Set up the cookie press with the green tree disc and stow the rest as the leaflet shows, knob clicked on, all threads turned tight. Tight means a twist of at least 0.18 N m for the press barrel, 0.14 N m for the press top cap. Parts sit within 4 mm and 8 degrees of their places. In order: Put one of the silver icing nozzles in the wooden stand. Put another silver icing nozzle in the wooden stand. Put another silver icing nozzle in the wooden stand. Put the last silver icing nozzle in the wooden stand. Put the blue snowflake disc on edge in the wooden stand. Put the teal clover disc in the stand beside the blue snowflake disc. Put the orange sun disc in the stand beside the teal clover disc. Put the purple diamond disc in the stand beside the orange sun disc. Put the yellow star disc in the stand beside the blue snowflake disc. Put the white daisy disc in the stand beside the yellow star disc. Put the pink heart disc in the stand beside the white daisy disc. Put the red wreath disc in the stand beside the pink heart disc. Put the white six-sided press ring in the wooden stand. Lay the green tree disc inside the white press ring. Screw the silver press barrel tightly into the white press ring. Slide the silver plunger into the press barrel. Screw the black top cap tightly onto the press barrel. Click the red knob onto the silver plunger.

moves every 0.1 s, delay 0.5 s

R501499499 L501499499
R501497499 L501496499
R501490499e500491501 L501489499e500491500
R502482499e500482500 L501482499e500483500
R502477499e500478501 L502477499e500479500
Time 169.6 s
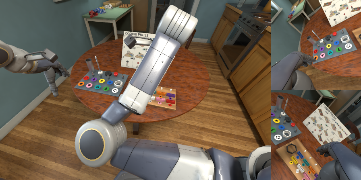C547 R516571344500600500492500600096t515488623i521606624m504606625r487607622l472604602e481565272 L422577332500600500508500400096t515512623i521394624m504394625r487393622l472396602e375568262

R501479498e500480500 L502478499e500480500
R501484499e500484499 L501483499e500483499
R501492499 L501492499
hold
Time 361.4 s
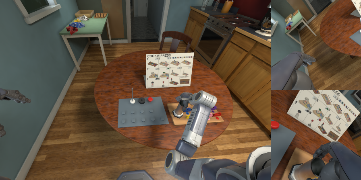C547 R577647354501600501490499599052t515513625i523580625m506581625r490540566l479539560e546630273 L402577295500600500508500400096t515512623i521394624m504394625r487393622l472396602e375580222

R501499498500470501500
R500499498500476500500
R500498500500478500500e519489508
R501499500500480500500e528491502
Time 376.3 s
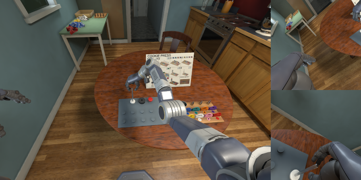C547 R495640383497600501401497510025t515527624i523568625m506567625r490540566l479539560e537597310 L402577295500600500508500400096t515512623i521394624m504394625r487393622l472396602e376580221

Rt500504500i500495500m500495500
Ri500495500m500495500
Rt500504500i500494500m500495500
Rt500502500i500495500m500495500
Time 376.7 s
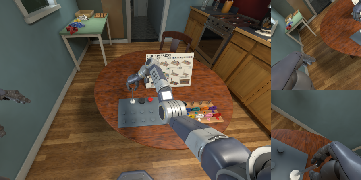C547 R495640383497600501401497510012t515533624i523560626m506560625r490540566l479539560e537597310 L402577295500600500508500400096t515512623i521394624m504394625r487393622l472396602e376580221

Rt500504499i500498499m500499499r500500499l500500499
Rt501508497i499497498m500498498r500500497l500500497
R501498499t501510497l501500497
R501489499t501510497i499495498m500495498r500500497l501501497
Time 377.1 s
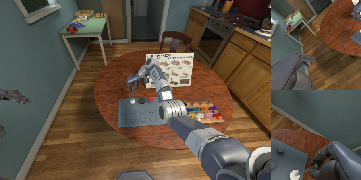C547 R495640383497600501401497510003t515536624i524555626m506555626r490540566l479539560e537597310 L402577295500600500508500400096t515512623i521394624m504394625r487393622l472396602e376580221

R502477498t500508498r500500497l501501497
R506463497i498494498r500500497
R512453494i498495498m500494497r500500497l500500498
R525452489501501500500
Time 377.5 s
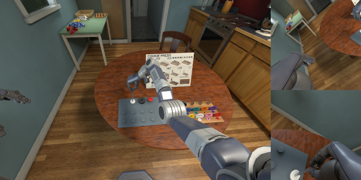C547 R495640383497600500401497510001t516538624i524554626m506554625r490540564l479539557e537597310 L402577295500600500508500400096t515512623i521394624m504394625r487393622l472396602e376580221

R538457483502501500500t501509497r500501497l500500498
R547465480502502500500
R551472478502502500500
R553478477502501500500m499495498r500501499l500501499
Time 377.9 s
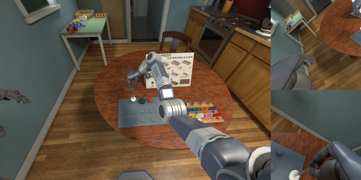C547 R497625382497600501401497510000t516538624i524553625m506554625r490540560l479540554e538595311 L402577295500600500508500400096t515512623i521394624m504394625r487393622l472396602e376580221

R555481476502501500500
R556483476502502499500e548507494
R556486476502501499500t500508497r499501499l500501499e570504489
R558490475501501500500e571501483
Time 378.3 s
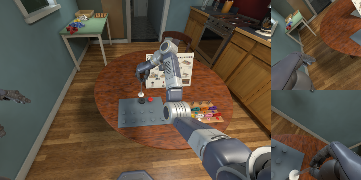C547 R516609375497600505401497513000t516538624i524553625m507554625r490541557l479540552e545600309 L402577295500600500508500400096t515512623i521394624m504394625r487393622l472396602e376580221

R558492475501501500500e563498478
R557494475502502500500e557496474
R556495475502502500500e550495471
R552498477502501500500e541496471
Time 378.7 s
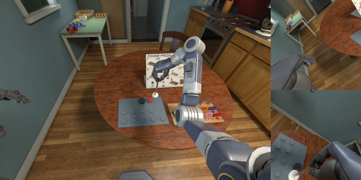C547 R539602365499600510401497515000t516538624i524553625m506553625r490542557l478541551e565603305 L402577295500600500508500400096t515512623i521394624m504394625r487393622l472396602e376580221

R545502480502501500500e532497473
R530507487e522499478
R514510493e513500484
R505507497e506501492
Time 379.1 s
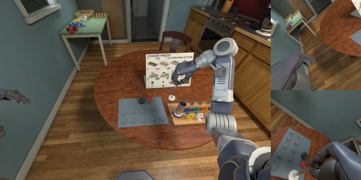C547 R564599354500599513402497518000t516538624i524553625m506553625r490542556l478542551e589603294 L402577295500600500508500400096t515512623i521394624m504394625r487393622l472396602e375580221

R501502499e502500497
hold
hold
hold
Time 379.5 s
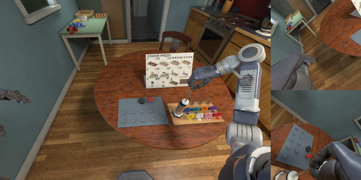C547 R577602349500599515402497518000t516538624i524553625m506553625r490542556l478542551e599602284 L401577295500600500508500400096t515512623i521394624m504394625r487393622l472396602e375580222

hold
R500502498503500500500
R500505498505500501500e502507490
R500506498504500501500e504504490
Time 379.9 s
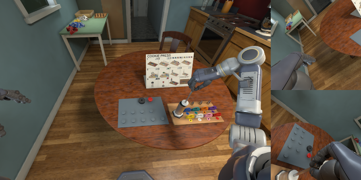C547 R578602348500599515402497518000t516538624i524553625m506553625r490542556l478542551e600602283 L402577295500600500508500400096t515512623i521394624m504394625r487393622l472396602e375580221

R500506499e504501493
R500505499e504500495
R500504499e504498496
R500502501498500501500e505495499
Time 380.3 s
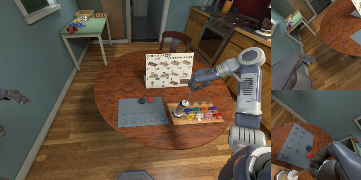C547 R578604348499598518402496518000t516538624i524553625m506553625r490542556l478542551e600604281 L402577295500600500508500400096t515512623i521394624m504394625r487393622l472396602e375580221

R501501503497500501500e505492502
R502500505495500501500e505489506
R502500508494500501500e505485509
R502501509494500501500e505485510
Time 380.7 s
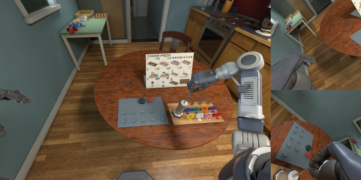C547 R577606348499598520402495518000t516538624i524553625m506553625r490542556l478542551e602604279 L401577295500600500508500400096t515512623i521394624m504394625r487393622l472396602e375580221

R502501508494500501500e504486509
R501501505496500501500e504488506
R500501503498500501500e503492503
hold
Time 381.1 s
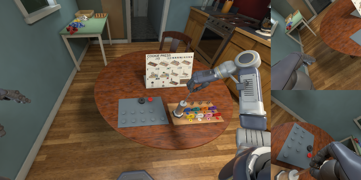C547 R578607351497599512402495518000t516538624i524553625m506553625r490542556l478542551e604599281 L402577295500600500508500400096t515512623i521394624m504394625r487393622l472396602e375580221

hold
hold
hold
hold
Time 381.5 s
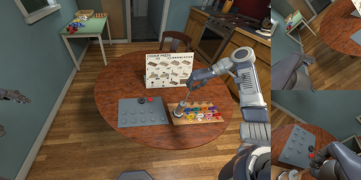C547 R578608353496600505402495519000t516538624i524553625m506553625r490542556l478542551e606594283 L402577295500600500508500400096t515512623i521394624m504394625r487393622l472396602e375580221

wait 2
R500507499
R500515499
R500525499
R500533499
R500538498
R500537499e494514492
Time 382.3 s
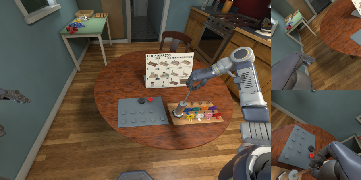C547 R578609354496600506402495519000t516538624i524553625m506553625r490542556l478542551e606595283 L402577295500600500508500400096t515512623i521394624m504394625r487393622l472396602e375580221

R500532499e496510493
R500525499
R500516498
R500509499500500500500
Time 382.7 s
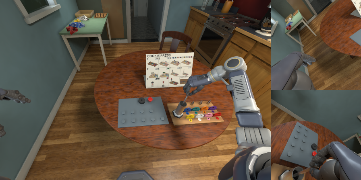C547 R578622354495600506402495519000t516538624i524553625m506553625r490542556l478542551e603602280 L402577295500600500508500400096t515512623i521394624m504394625r487393622l472396602e375580221

R500505499
R500503499
hold
hold
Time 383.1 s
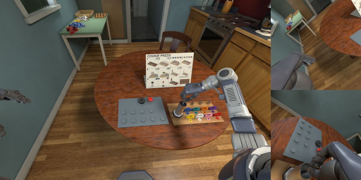C547 R578634354495600505402495519000t516538624i524553625m506553625r490542556l478542551e601606277 L402577295500600500508500400096t515512623i521394624m504394625r487393622l472396602e375580221

Rm500496498r500501500
Rt500499500i500505501m501505500r500500502l500499501
Rt499481501i503521502m501521501r500499504l501499503
Rt499470501i501526501m500532500r500499506l501497506
Rt499472500i499522499r500499504l501498507
